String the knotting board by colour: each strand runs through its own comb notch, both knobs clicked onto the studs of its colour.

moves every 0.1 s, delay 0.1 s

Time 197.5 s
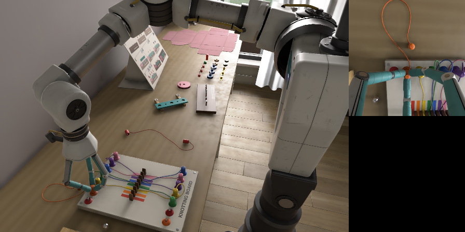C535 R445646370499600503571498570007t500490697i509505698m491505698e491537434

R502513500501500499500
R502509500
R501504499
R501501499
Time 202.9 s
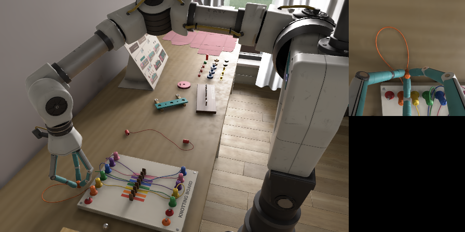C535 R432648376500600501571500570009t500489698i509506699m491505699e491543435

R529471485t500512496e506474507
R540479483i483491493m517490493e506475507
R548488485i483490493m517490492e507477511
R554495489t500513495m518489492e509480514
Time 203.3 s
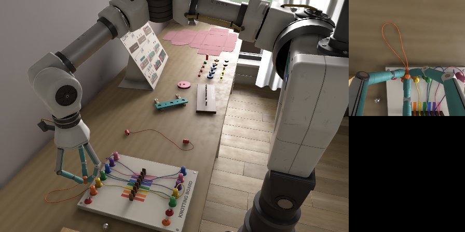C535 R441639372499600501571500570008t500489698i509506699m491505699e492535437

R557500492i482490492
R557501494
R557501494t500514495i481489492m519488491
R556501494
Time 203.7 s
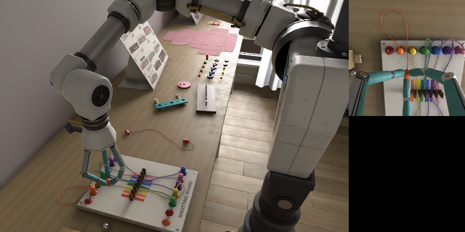C535 R459639370499600501571500570008t500490698i509506699m491505699e495528441

R552501495
R545501495
R535501496
R524500497
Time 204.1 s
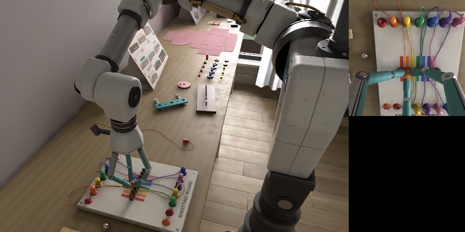C535 R475640369499600501572500570008t500490698i509506699m491505699e497524443

R513500498
hold
hold
hold
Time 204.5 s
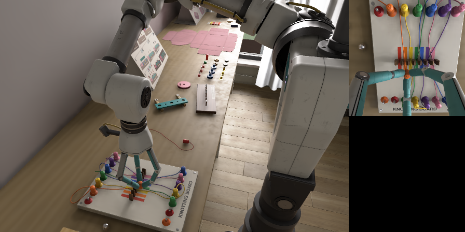C535 R479640369500600501571500570008t500490698i509506699m491505699e497523443

hold
hold
R503506497
R507512495
R510517494
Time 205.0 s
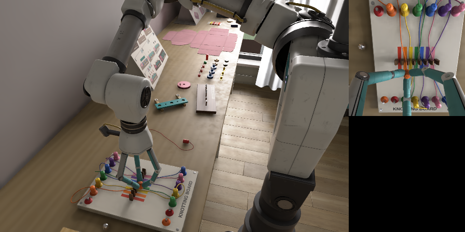C535 R479640369500600501572500570008t500490698i509506699m491505699e497523443

R511518495
R514514495
R516508495
R513503496
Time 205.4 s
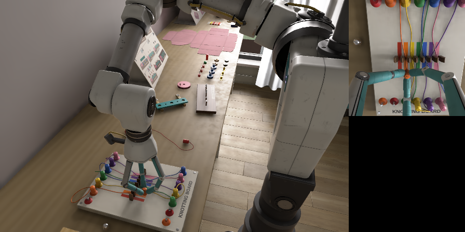C535 R483646367500600501572500570008t500490698i509506699m491505699e496526441

hold
hold
hold
hold
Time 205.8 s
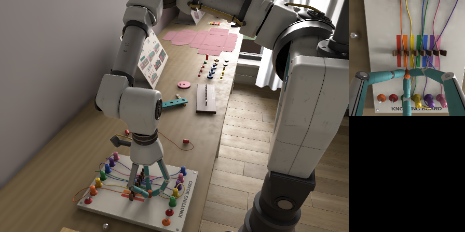C535 R486647367500600501572500570008t500490698i509506699m491505699e495526440

R505497490
R509494479
R516491464501500500500
R521489454
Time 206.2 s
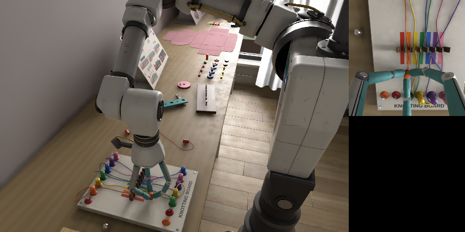C535 R487646363500600501571500570008t500490698i509506699m491505699e495526438

R525490453502500500500
R526493460e493493459
R523496471
R517498482501500500500
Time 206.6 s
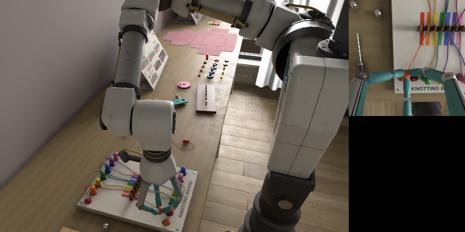C535 R495643350500600503572498570008t500490698i509506699m491505699e492524425

R511499490
hold
R502499498
hold
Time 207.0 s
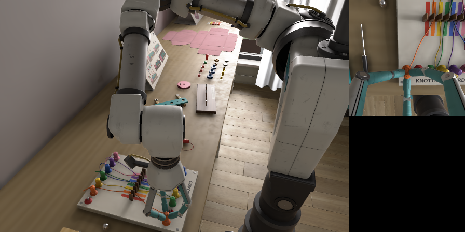C535 R498643347500600503572498570008t500490698i509506699m491505699e491523419

hold
R500501499t500521492i473484487m527484486
R501503499t500522491i472483486m529483485
R501504499i471483485
R501504499
R501504499
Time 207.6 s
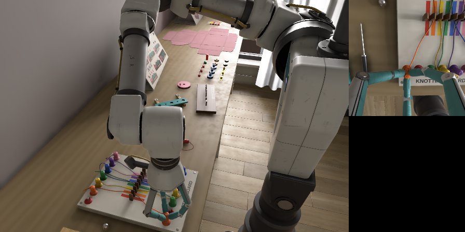C535 R498644347500600503571498570007t500490698i509505698m492505699e491523419

R501505499
R501507500
R500510500
R500511500
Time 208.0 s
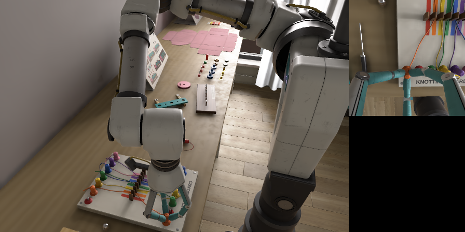C535 R498645347500600503572498570007t500490698i509506698m492505699e491524419

R501513501
R501514501
R501514501
R501513501
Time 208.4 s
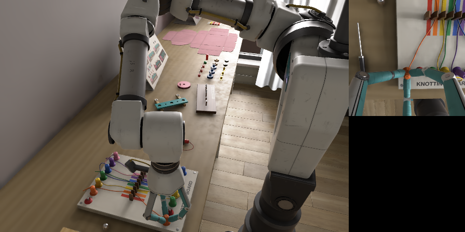C535 R498647347500600503572498570007t500490698i509506698m492505698e490525419

hold
R501508500
R501503499
R501500499
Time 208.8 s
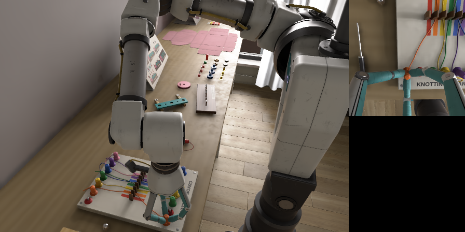C535 R498647347500600503572499570007t500490697i509506698m492505698e490526419

R501497499
R502497499
hold
hold
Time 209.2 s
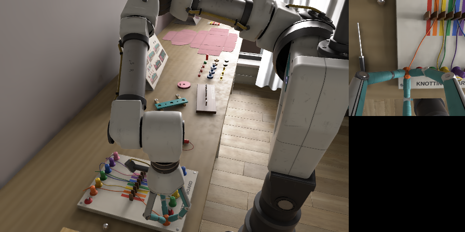C535 R498647347500600503572498570007t500490698i509506698m492505698e491525419

hold
R501499499t500520492i474485487m526485487
Rt500510497i486492494m514492494
Rt500498501i500500499m499500500
R501498499t500494501i505503501m494503501
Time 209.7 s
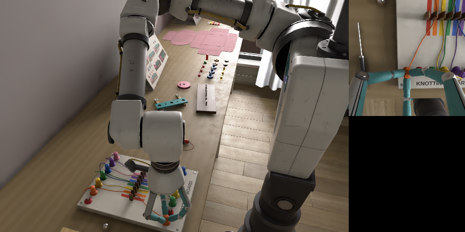C535 R498646347500600503571498570008t500489698i509506698m491505699e491525419

R501495499t500494501i505503501m494504501
R501491499500499500500t500495501i505503501m495504501
R499484502496493499500t500496500i504502500m496503500
R497478507493486497500t500498500i502501500m498501500
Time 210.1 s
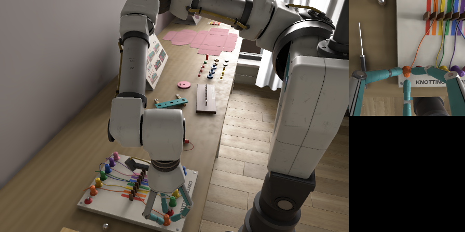C535 R498645347500600503571498570023t500482700i515509699m485509700e491524419

R490475522489481496500
R484476538488479495500
R476483557487478496500
R470490570486478497500
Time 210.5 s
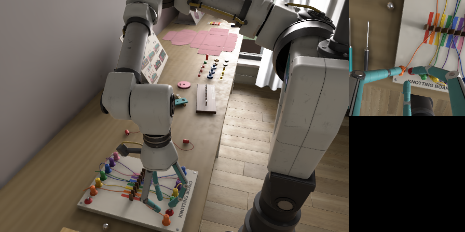C535 R495637354505600492556504583026t500481699i516510699m483510699e494525435

R468496579485477497500
R466499582485477498500e555538587
R466500583485477499500e556535573
R466500582485478500500
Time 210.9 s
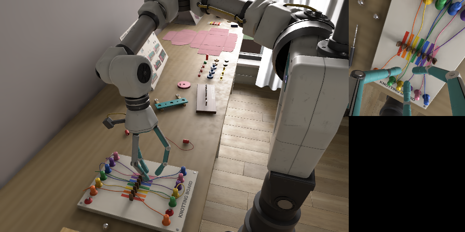C535 R484636377512597478534517592026t500481699i517510699m483510699e508535467

R465500582485478501500
R465501582485478502500
R465501582484479503500
R466501582484479504500
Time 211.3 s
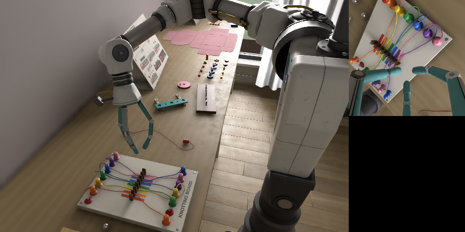C535 R473636403518592465512533594026t500481699i517510699m483510699e523546484

R466501581483479504500
R468504577483480505500
R473513565482480506500
R479522550482481507500
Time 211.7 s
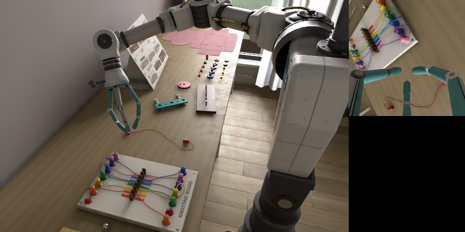C535 R462636428524585453490550586026t500481699i517510699m483510699e528555488

R487526531482481507500
R493524517483483507500
R497517506488488506500
R500509502494493504500
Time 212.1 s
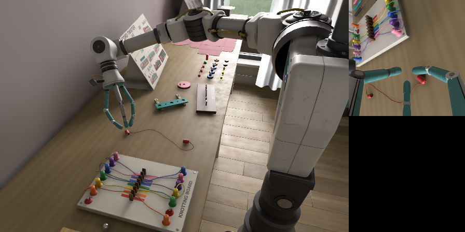C535 R457643438529576442471565570026t500481699i517510699m483510699e524566484

hold
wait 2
R500499498500500500500
hold
hold
